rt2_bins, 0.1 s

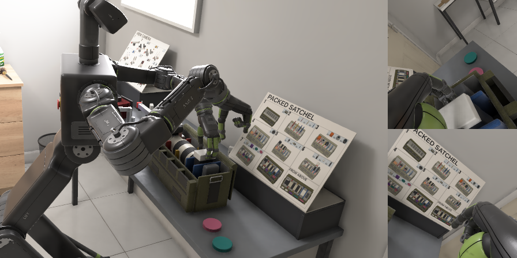R 420 -350 364, 17 3 -98, 97 17 17, 41, tips 15 8 124, 15 85 126, 6 44 74, -10 41 66, -22 39 59. L 425 -131 186, 0 -3 -100, -22 98 -3, 40, tips 14 -18 124, 23 -73 125, 6 -73 125, -10 -43 56, -22 -42 51. Base. Camera -72 -1357 814, 31 87 -38, 95 -29 12

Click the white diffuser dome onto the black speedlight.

0 128 128 128 128 128 128 144 128 128 128 128 128 128 128 128 128 128 128 128 128 128 128 128 128 132 128 128 128 187 128 128 128 128 128 128 128 128 128 128 128 128 128 128 128 128 128 128
